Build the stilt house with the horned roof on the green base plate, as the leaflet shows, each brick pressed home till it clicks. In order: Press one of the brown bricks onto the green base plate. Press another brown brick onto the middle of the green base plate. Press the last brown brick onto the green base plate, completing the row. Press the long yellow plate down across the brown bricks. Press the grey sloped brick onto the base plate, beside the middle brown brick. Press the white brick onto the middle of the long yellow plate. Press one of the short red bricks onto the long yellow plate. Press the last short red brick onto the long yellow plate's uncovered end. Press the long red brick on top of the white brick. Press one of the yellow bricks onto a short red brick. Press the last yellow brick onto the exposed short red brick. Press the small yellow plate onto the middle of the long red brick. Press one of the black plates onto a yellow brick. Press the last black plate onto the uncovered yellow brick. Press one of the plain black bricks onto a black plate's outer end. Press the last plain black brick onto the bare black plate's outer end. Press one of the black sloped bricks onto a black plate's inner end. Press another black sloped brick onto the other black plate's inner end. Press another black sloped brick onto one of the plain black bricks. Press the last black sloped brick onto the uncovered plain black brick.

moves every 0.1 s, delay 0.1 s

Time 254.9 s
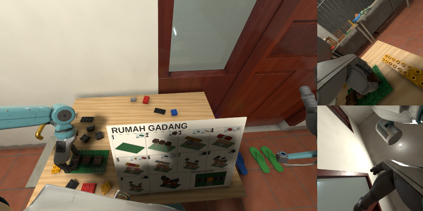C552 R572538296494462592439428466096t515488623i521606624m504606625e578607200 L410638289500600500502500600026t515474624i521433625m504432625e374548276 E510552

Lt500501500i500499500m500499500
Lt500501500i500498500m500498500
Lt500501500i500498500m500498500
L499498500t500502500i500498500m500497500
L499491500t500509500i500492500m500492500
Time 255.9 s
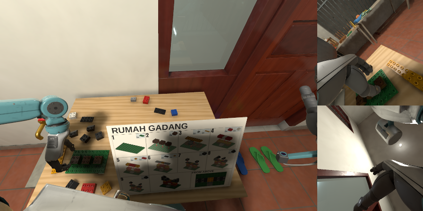C552 R572538296494462592439428466096t515488623i521606624m504606625e578607200 L410627289500600501502499600046t515484624i521423625m504423625e371545272 E510552

hold
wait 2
Lt500503501i500496501m500505498
Lt500512501i498486501m501520487
Lt500520500i496481500m501528471
Lt500521499i495478498m502527458
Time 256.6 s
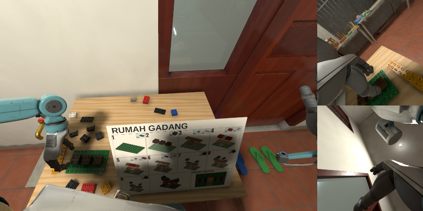C552 R572538296494462592439428466096t515488623i521606624m504606625e578607200 L410626289500600500501500600049t515488625i521417626m504431621e371544271 E510552

Lt500518497i496485497m501513465
Lt500510498i498492498m501505480
Lm501501492
Lm500500497
hold
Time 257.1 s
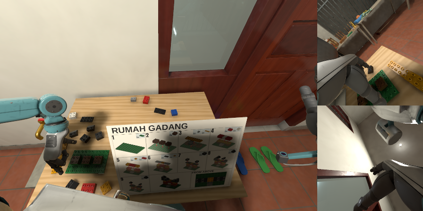C552 R572538296494462592439428466096t515488623i521606624m504606625e578607200 L410626289500600500501500600071t515512623i515395624m506457575e371544271 E510552

L501500501500499500500
L508499507500492500500
L515498514500485500500t500498501i500503501
L518498517500482500500t500492502i500508502
L519498517500481500500t500489501i500511501
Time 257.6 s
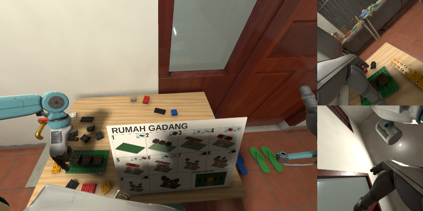C552 R572538296494462592439428466096t515488623i521606624m504606625e578607200 L415626293500600500484500599068t515510624i515398625m506456574e372545274 E510552

L519498516500481500500t500487501i500512500
L519497516500481500500i499511494
L518497516500481500500i499512486
L518497517500482500500i501512483
L518498517500482500500t500500497i501509488
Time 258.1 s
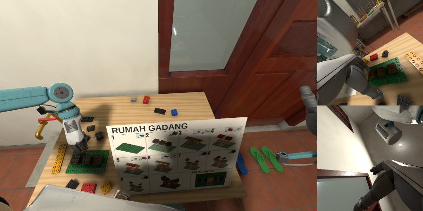C552 R572538296494462592439428466096t515488623i521606624m504606625e578607200 L424624301499600500454500589044t515496626i515418616m506456574e374546278 E510552

L519498516501481500500t500496493i501503495e504498507
L519497516501481500500t500491486i500501499
L519497517501482499500t500489484
L518498517500482499500t500491491i500501500
L518498516500481500500t500498503i501505499m500500499
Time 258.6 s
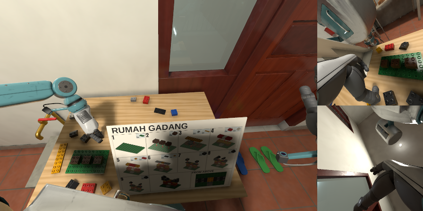C552 R572538296494462592439428466096t515488623i521606624m504606625e578607200 L435623310500600500427500568030t516485610i516424607m506456574e377546282 E510552

L519498516500481500500t500504503i500501500m501500500
L519498516500482500500t501499495i500499500
L518499517500482499500t500498493
L518500517501481499500m499500500
L519501516501481500500t499501500i500501500m499500500
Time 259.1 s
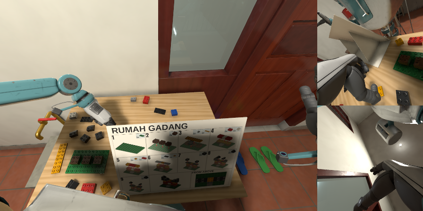C552 R572538296494462592439428466096t515488623i521606624m504606625e578607200 L445622319500600499408500539028t516483607i516425607m507456574e379547284 E510552

L519502516500482500500t500499499i500500501e505499507
L518505516500482500500e506499508
L516506515501483500500t501498499i500499500
L510504509501489500500
hold
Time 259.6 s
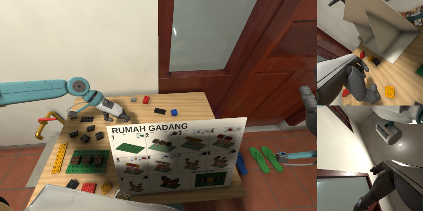C552 R572538296494462592439428466096t515488623i521606624m504606625e578607200 L454625327499600500400499507026t516481606i516424608m506456574e382548289 E510552

L500501500500499499500
hold
L500500500500500500500
hold
hold
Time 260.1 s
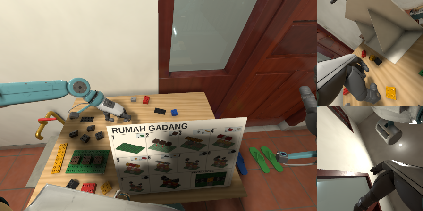C552 R572538296494462592439428466096t515488623i521606624m504606625e578607200 L454625328500600500400500506026t517481606i516424608m506456574e382548289 E510552

B499501501
B496507506
B488518517
B480530528
B473539537
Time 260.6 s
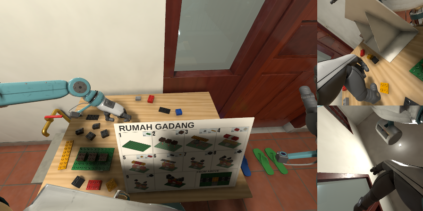C552 R572538296494462592440428466096t515488623i521606624m504606625e578607199 L454625327499600500400499506026t517481606i516424608m506456574e384548290 E509552

B469545542
B467547544
B469545542
B473538537
B480529528
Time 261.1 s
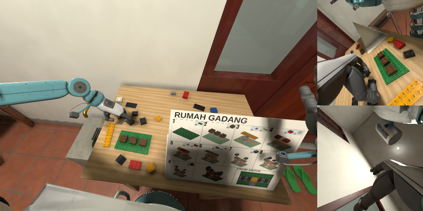C552 R572538296494462592439428466096t515488623i521606624m504606625e580607200 L454625328500600500400500506026t517481606i516424608m506456574e386548291 E510552

B488517517
hold
hold
hold
hold
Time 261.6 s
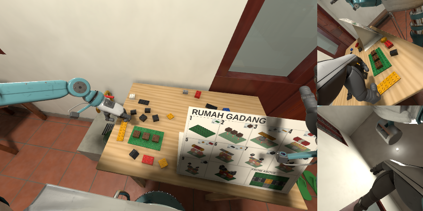C552 R572538296494462592440428466096t515488623i521606624m504606625e577607200 L454625327500600500400500506026t517481606i516424608m506456574e381548288 E510552

hold
hold
hold
hold
L498507501
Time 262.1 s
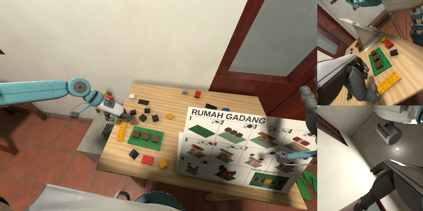C552 R572538296494462592439428466096t515488623i521606624m504606625e578607200 L454625327500600500400500506026t517481606i516424608m506456574e382548289 E510552

L498514502
L498511501
L499504500
hold
hold
L500513500
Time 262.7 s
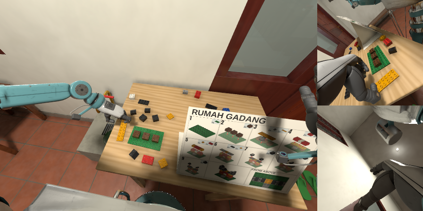C552 R572538296494462592439428466096t515488623i521606624m504606625e578607200 L453629328500600500400500506026t517481606i516424608m506456574e383550289 E510552

L500527500
L501533500500501500500
L500531500
L500524500
L500517500
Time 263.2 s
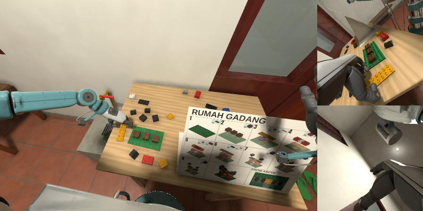C552 R572538296494462592439428466096t515488623i521606624m504606625e578607200 L454642328500600500400500507026t517481606i516424608m506456574e387557291 E510552

L500509500
hold
hold
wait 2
Lt500498500i500503500
Lt501492500i501508500
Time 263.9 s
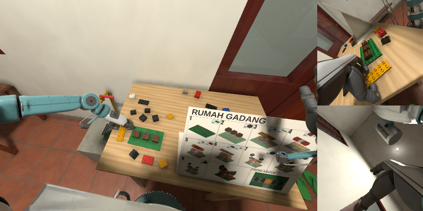C552 R572538296494462592439428466096t515488623i521606624m504606625e578607200 L454645328500600500400500507026t517481606i516424608m506456574e387558291 E510552

Lt500493501i500504500
Lt500498500i500502499m500500499
Lt499504500i500502500m501500500
Lt500499500i500505501
Lm500500501
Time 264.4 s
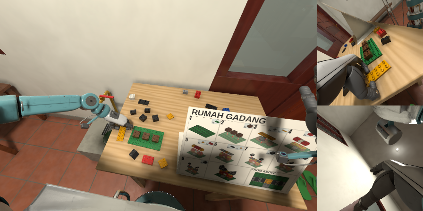C552 R572538296494462592439428466096t515488623i521606624m504606625e578607200 L454645328500600500400500507019t517477606i517430607m506456574e387558291 E510552

Lt501496500i501504500
Lt500501499i500501499
Lt500498498i500503498m500500499
L500501500t501496498i501505497m500500497
L500502500i501505498
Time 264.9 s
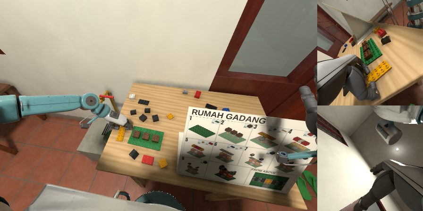C552 R572538296494462592439428466096t515488623i521606624m504606625e578607200 L454645328500600500400500507016t517476606i517434608m506456574e387558291 E510552

Lm500500497
Lm500500497
Lm500500497
Lt500496498m500500497
hold
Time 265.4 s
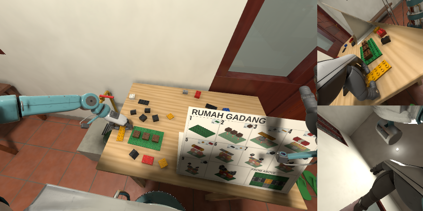C552 R572538296494462592439428466096t515488623i521606624m504606625e578607200 L454645328500600500400500507016t517475607i518433608m506456568e388559291 E510552

Lm500500497
hold
Lm500500497
hold
L500499500t500495498i501507498m500499498
L499490497500497500500t500492497i501510496
L499482493500493500500m500499499
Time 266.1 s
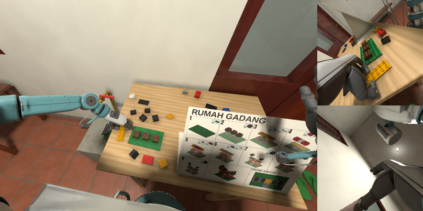C552 R572538296494462592439428466096t515488623i521606624m504606625e578607200 L453645328500600500400500507016t517475607i517433608m506456564e387558291 E510552

L497479487500488500500t500491496i502511495
L496479482500484500500m500500499
L498480480500482500500
L502481479500481500500
L505482479499481499500
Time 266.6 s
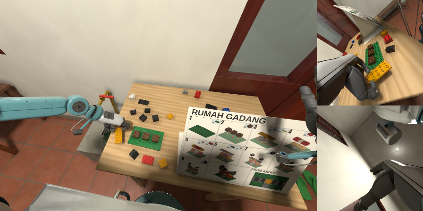C552 R572538296494462592439428466096t515488623i521606624m504606625e578607200 L452635321499600500401499484016t517475607i517433608m506455563e379550283 E510552

L508483479499481499500
L512485479500482500500
L516487481500482500500
L519490484500481500500
L522493487500481500500
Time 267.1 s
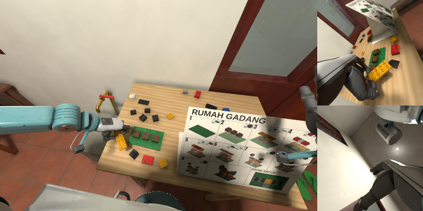C552 R572538296494462592439428466096t515488623i521606624m504606625e578607200 L457626310500600500412500452016t517475607i517433608m506455563e374549276 E510552

L525496491500481500500e515518518
L527500495500481500500e522522524
L528503500500481500500
L527506504500481499500
L525509508500481499500
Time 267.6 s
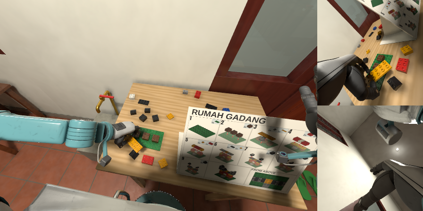C552 R572538296494462592439428466096t515488623i521606624m504606625e578607200 L471625306499600500434500425016t517475607i517433608m506455563e383560285 E510552

L522512511500481500500
L519513515501482501500
L516514517501482500500
L513515517500484500500
L509516514500487500500e521513506
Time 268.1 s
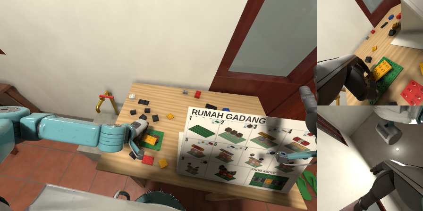C552 R572538296494462592439428466096t515488623i521606624m504606625e578607200 L482631312500600500463500407016t517475607i517433608m506455563e399574293 E510552

L505510509500492500500
L501504504
hold
hold
L499502499500500498500
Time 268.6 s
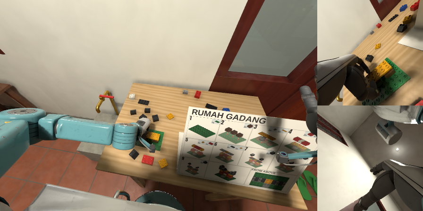C552 R572538296494462592439428466096t515488623i521606624m504606625e578607200 L484635316500600500475500403016t517475607i517433608m506455563e405577295 E510552

L498505499500500497500
L498505500
L499504500500500499500
hold
hold
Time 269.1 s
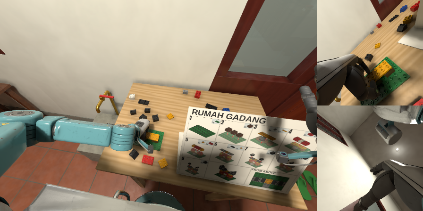C552 R572538296494462592439428466096t515488623i521606624m504606625e578607200 L484637316503600500476500403016t517475607i517433608m506455563e403578293 E510552

hold
L501500500
L501500501500499500500
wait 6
L500501499
L500503499
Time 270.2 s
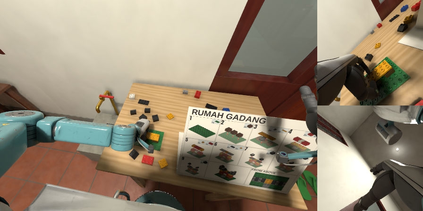C552 R572538296494462592439428466096t515488623i521606624m504606625e578607200 L484637316503600500476501403016t517475607i517433608m506455563e404578293 E510552

L500504500
L500504500
L500505500499500500500
hold
L500504500
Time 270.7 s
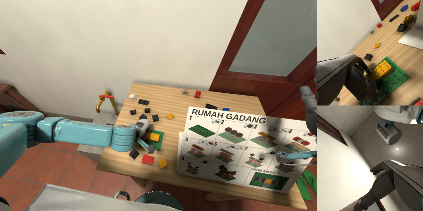C552 R572538296494462592439428466096t515488623i521606624m504606625e578607200 L484638316503600500476501403016t517475606i517433608m506455563e404578293 E510552

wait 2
L500500500t500495498i501506498
L500499500t501500500i500501500
Lt500501500i500499500
Lt500502500i500498500
L500499500t499503500i499497500
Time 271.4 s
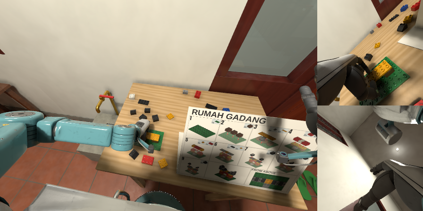C552 R572538296494462592439428466096t515488623i521606624m504606625e578607200 L484638316503600499476500403016t518475607i517433608m506455563e404578293 E510552

L500498500t499506500i499493500m500501504
L500495500501500502500m500501506
L498492500501500503500t500496500i500504500m500501511
L488493502501500503500t501488500i501512500
L478497505i501512500
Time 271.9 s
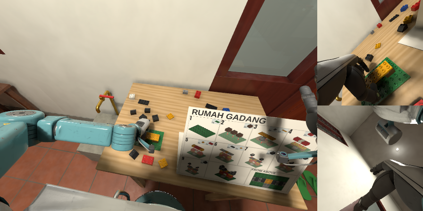C552 R572538296494462592439428466096t515488623i521606624m504606625e578607200 L484636316501600500476500403023t517480607i516427608m506457569e404578294 E510552

L483500504t501491500i501506500
Lt500502500i500501499
L500500500t500500498i501506497m500500498
Lt500503500i500502500m500499500
Lt500497500m500500501
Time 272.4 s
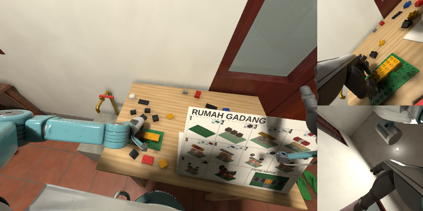C552 R572538296494462592439428466096t515488623i521606624m504606625e578607200 L478635317500600501476500403008t517470607i518439607m506457574e399575292 E510552

Lt500498500i500500501m500500501
L500501500t501494497i501505497m500500498
L500503500t500499500i500499500m499500500
L500506500t500499501m500500501
L500507500
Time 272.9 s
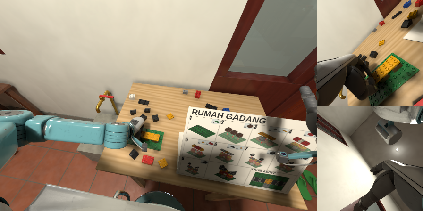C552 R572538296494462592439428466096t515488623i521606624m504606625e578607200 L478636317500600501476500403002t518466605i519443606m506456573e399575292 E510552

L500507500
L500509499
L499512499
L499514500t500501501
L499514500i499498503
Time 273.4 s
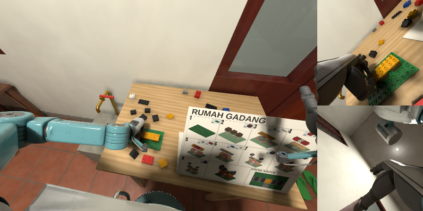C552 R572538296494462592439428466096t515488623i521606624m504606625e578607200 L478637318500600501476501403003t517466605i518440606m506457574e399576292 E510552

L499514500i499498503
L499515499t501499501i500500501m500500499
Lt501497501i500501501m500500497
hold
L499514498t501498502m500500497
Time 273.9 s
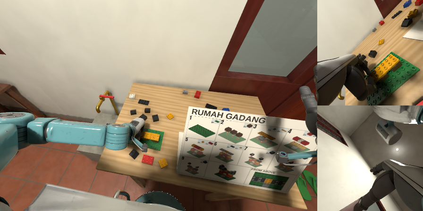C552 R572538296494462592439428466096t515488623i521606624m504606625e578607200 L478638319501600502476502403000t517464603i519442604m506457573e399577291 E510552

Lm500500497
L500500500500500500500t501500503
L500499499499500501500t500503503i499498503m500500499
L499500497t500506504i499495503m500500502
L499498496t500508503i499493502
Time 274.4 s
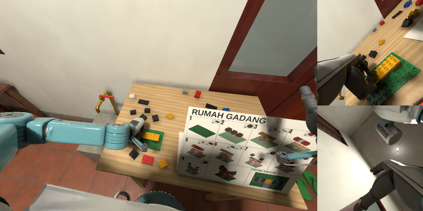C552 R572538296494462592439428466096t515488623i521606624m504606625e578607200 L478637318500600501477501403000t518463604i519442606m507456569e399576291 E510552

L499496498t500507501i499493502m500500502
L500495500t500506501i499495501m500500502
L502495500t500498500i500502500m500500503
L511497498t500497499i500503499
L522499495t500492497i501507497m500500499
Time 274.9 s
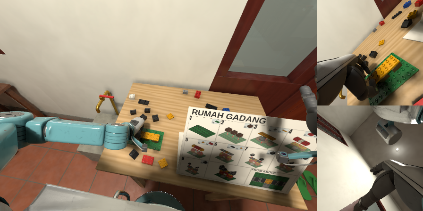C552 R572538296494462592439428466096t515488623i521606624m504606625e578607200 L478635317500600501477501403010t518471607i517435608m507457573e399576291 E510552

L527500494t500498500i500503500m500500501
L526500495t500498499i500503499m500500499e525508509
L516500497t500503502i500499502m500500501
Lt500501500i500501500
Lt501496498i501505498m500500498
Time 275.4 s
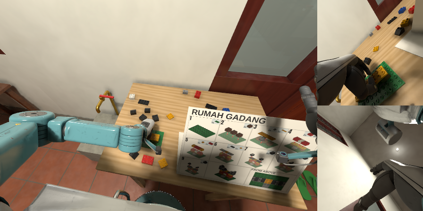C552 R572538296494462592439428466096t515488623i521606624m504606625e577607200 L489635315500600501477501403002t518466605i518440607m507457573e410581295 E510552

Lt500500501i500500501m500500501
Lt500501501
L500503500
L500506500
L500507500
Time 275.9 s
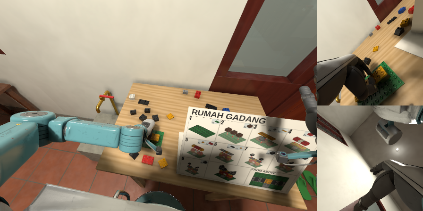C552 R572538296494462592439428466096t515488623i521606624m504606625e578607200 L489636315500600501477501403003t518466606i518440608m507457574e410581295 E510552

L500507500
L500509499
L500512499i499498501
L500514499
L499514498t500501502i499497502
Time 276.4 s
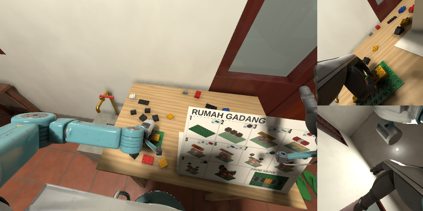C552 R572538296494462592439428466096t515488623i521606624m504606625e578607200 L490638316501600502477502403002t518466605i518441606m507457574e410582295 E510552

L499514499t500502503i499497503
L499515499
L499515499t501500502i500500502m500500499
Lt501498501i500502501m500500497
hold
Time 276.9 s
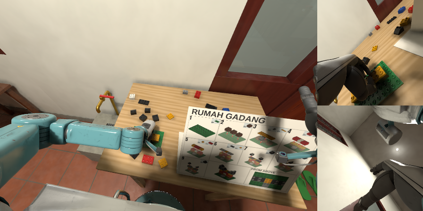C552 R572538296494462592439428466096t515488623i521606624m504606625e578607200 L490638316501600502477502403000t517464603i519441605m507457574e410582294 E510552

Lm500500497
L500500500500500500500
L499500499498501501500t500502504i499498503
L499500498t500506503i499495502m499500502
L498499497t500508503i499493503
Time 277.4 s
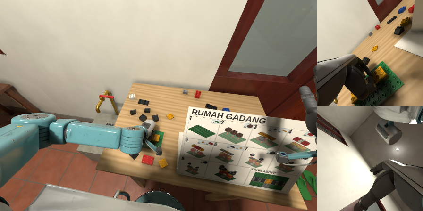C552 R572538296494462592439428466096t515488623i521606624m504606625e578607200 L490638316501600501476501403000t518463604i519442605m507457570e410582294 E510552

L498495498t500507502i499493502
L499488500t500507502m500500502
L501481500t500503500
L501475500t500501500
L500473500i500501500e501489509
